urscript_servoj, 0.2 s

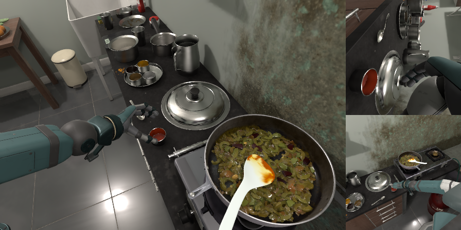R joints -75 15 109 -3 -56, 237 597 110, 61 37 -70, -45 89 7, 80, tips 15 -1 125, 21 94 125, 4 94 125. Torso joints 477. Camera 482 286 589, -32 58 -74, 92 38 -10
servoj([-1.3148, 0.2630, 1.9063, -0.0571, -0.9805])
rq_move(43)
set_thumb([0.015, -0.001, 0.125])
set_index([0.021, 0.094, 0.125])
set_middle([0.004, 0.094, 0.125])
set_torso([0.477])

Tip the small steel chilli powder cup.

servoj([-1.3560, 0.3086, 1.8921, -0.0429, -1.0134])
rq_move(42)
set_thumb([0.015, -0.001, 0.124])
set_middle([0.004, 0.095, 0.125])
